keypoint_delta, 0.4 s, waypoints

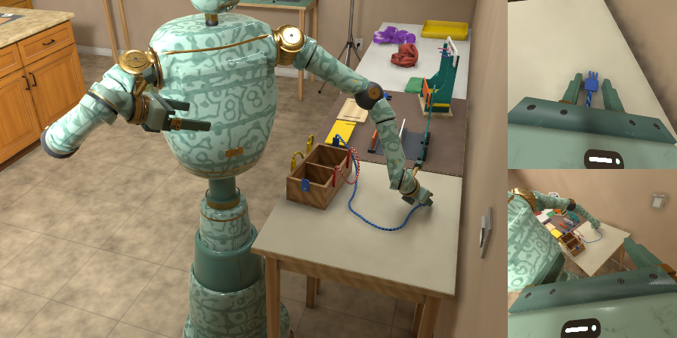R -152 500 1027, 81 37 44, 48 0 -88, 110. L 568 1048 1430, 58 70 41, 59 -1 -81, 38. Base. Camera 1068, -2 53 85, 100 3 0

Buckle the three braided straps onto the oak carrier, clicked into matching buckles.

R500500500500501499499500499 L500501500478500530522500469 B500500500
